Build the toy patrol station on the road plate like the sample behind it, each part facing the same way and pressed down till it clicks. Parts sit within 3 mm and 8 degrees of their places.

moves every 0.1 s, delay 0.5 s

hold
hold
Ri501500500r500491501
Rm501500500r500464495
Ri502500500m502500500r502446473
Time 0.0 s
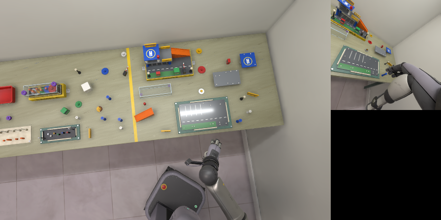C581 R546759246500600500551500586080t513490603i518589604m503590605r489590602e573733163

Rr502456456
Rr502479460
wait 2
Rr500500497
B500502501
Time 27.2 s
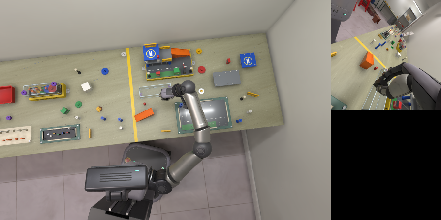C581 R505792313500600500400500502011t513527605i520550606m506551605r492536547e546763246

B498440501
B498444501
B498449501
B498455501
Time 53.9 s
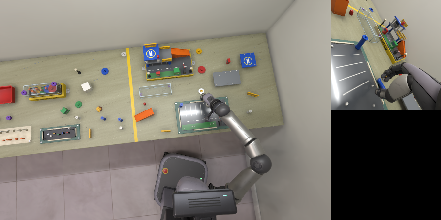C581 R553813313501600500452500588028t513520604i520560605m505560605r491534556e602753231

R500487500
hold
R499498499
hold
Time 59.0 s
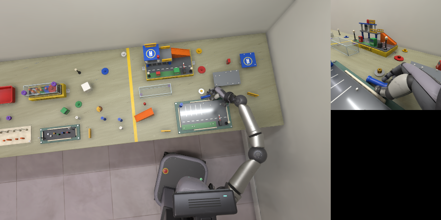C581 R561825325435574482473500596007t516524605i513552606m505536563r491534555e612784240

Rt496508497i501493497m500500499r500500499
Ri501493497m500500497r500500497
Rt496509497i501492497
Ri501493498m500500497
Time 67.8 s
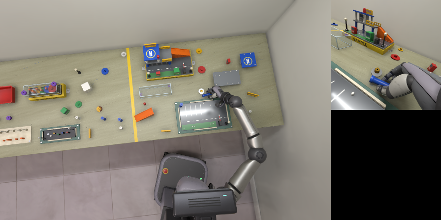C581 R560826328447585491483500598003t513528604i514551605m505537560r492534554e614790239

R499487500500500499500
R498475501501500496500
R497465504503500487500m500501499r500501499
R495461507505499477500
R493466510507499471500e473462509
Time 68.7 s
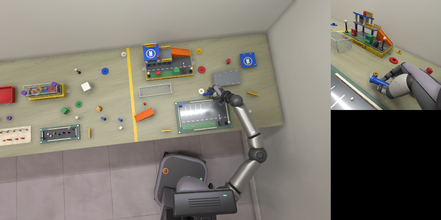C581 R560820329452587492483500598003t513528604i513550605m505537555r492534549e612785239

R493494511509500467500
R493496511510499467500
R493498511510499467500
R494500511510499467500
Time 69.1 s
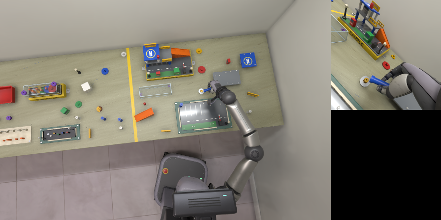C581 R559810333493600501481498598003t513528604i513550605m505538554r492535549e599770243

R494503511510500467500
R494507511510500468500e464507507
R495511510509500471500
R496517508508499476500
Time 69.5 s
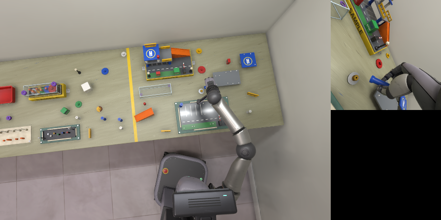C581 R559808338534593512479495598003t513528604i513550605m505538554r492535549e586765246

R497522506506499482500
R498520503504500489500
R499516501
R499510500t502507498r500501499
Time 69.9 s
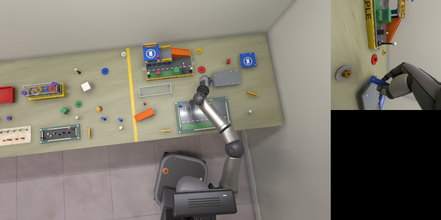C581 R558809343567571522476492597003t513528604i513550605m505538554r492535549e573766249

R500507499
hold
hold
hold
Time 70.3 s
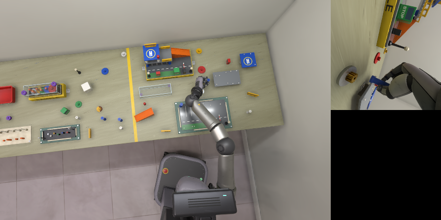C581 R557816345580554526474491596003t513528604i513550605m505538554r492535549e567771250

hold
hold
hold
R500498499
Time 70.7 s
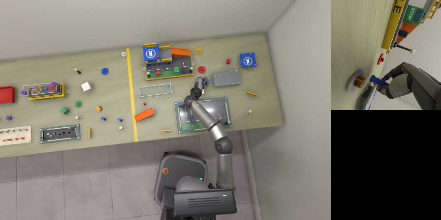C581 R557818345580553526474491596003t514528604i513550605m505538554r491536548e567772251

Rt500507498
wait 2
R500500499499500499500
R500501499498500499500
R499503499497500498500
R499504499497500498500
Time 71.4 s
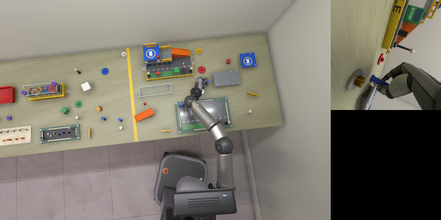C581 R558818345580553526474491596003t514528604i513550605m505538554r492536548e567772251

R499506500
R499507500
R499505499
R500502499
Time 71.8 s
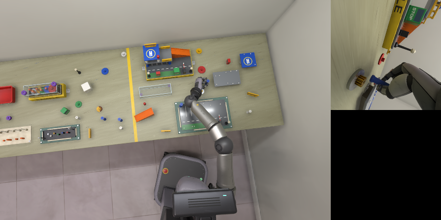C581 R558818345581553525474493596003t514528604i513550605m505538554r492536548e567772251

R500500499
hold
hold
Rt499503499i500497499
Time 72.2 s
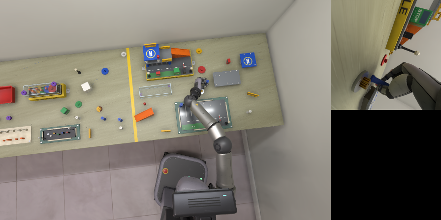C581 R557821345582552524474496597003t514528604i513550605m505538554r491536548e566774251

Rt501500500i500499500
Rt500498500i500502500
Rt500497500i500503500
Rt500496500i500504500
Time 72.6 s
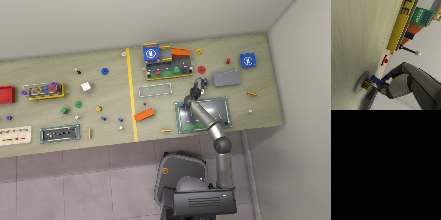C581 R558821345582552524474496597003t514528604i513550605m505538554r491536548e566774251

Rt500494500i500506500m500500502r500499502
Ri500506500m500499503r500499504
Rt499496500r500499505
Rm500500505r500499504
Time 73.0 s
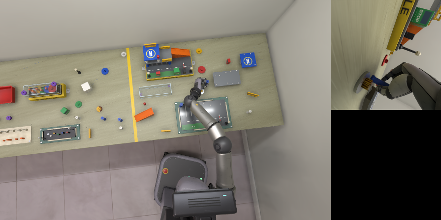C581 R558821345582552524474496597006t514526604i513552605m505538554r492536548e566774251

Rm500500505r500499504
R500492499499500502500
R500480499498501504500
R501471500497503511500m500500501e509491497
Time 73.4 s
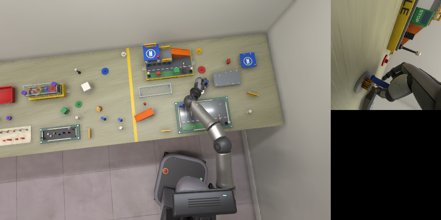C581 R558821345582552524474496597014t514521604i513558605m505537556r492535551e566774251

R501468501495505520500
R503472501493507528500
R503477501492507532500
R503482501493508533500
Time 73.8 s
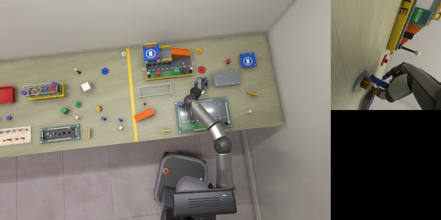C581 R558819345581554523475496597016t513520604i513560605m505537562r492534555e566773251

R503485501494508533500
R504487501495508534500
R504489500496508534500
R504491500497508531500
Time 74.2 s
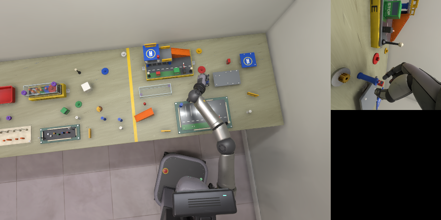C581 R558810345562577513483497599016t513519604i513560605m506537562r492534555e570771250

R503494500498506526500
R502497500499504518500
hold
R500499499500501503500
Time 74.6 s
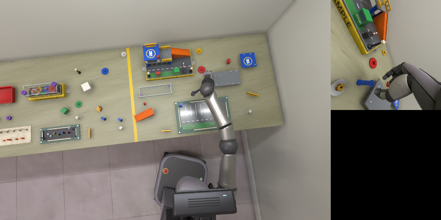C581 R558806345531595504493499600016t513519604i513560605m506537562r492534555e573772251

hold
hold
hold
Rt500497501i500504501m499500504
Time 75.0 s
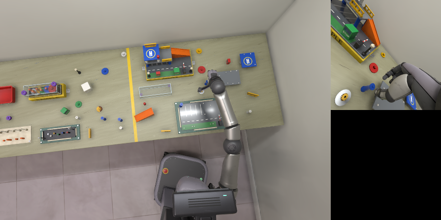C581 R558805345501600500500500600016t513519604i513560605m506537562r492534555e578773251

Rt500488502i501514502m499501518
Rt500478500i503523500m498524537
Rt500475498i506524498m499546538
Rt500480497m501546524
Rt500489498i504508498m502534507
Rm502516500
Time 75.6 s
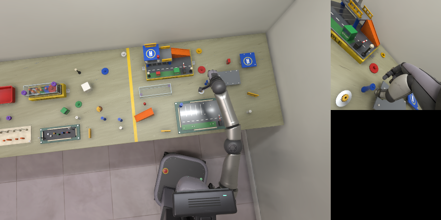C581 R558805345500600500501500600017t513519605i513560605m505537563r492534555e578773250

hold
R499499499500501500500t500504501i500496500m500495499
R499501499500504500500t500511501i500488500m500488500
R499503499500508500500t500512501m500488500
